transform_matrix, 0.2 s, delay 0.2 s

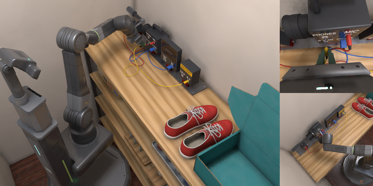R 604 -29 66, 47 -20 -86, -39 -92 0, 11. Camera -485 -848 1110, 54 42 -73, 59 -81 -3
matrix: 0.793 -0.388 0.470 0.604 -0.334 -0.922 -0.197 -0.029 0.510 -0.001 -0.860 0.066; gripper: 0.011

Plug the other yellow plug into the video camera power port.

matrix: 0.795 -0.388 0.467 0.618 -0.336 -0.922 -0.194 -0.036 0.506 -0.002 -0.862 0.065; gripper: 0.000
